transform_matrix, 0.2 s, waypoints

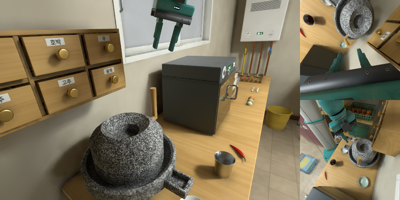R 659 269 490, 17 25 -95, -14 96 23, 44. Camera 151 381 525, 92 -10 -39, -14 -99 -6
matrix: -0.976 -0.137 0.171 0.659 -0.091 0.963 0.255 0.269 -0.200 0.233 -0.952 0.490; gripper: 0.044

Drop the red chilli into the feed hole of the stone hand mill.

matrix: -0.951 -0.165 0.263 0.699 -0.059 0.928 0.369 0.253 -0.305 0.335 -0.891 0.466
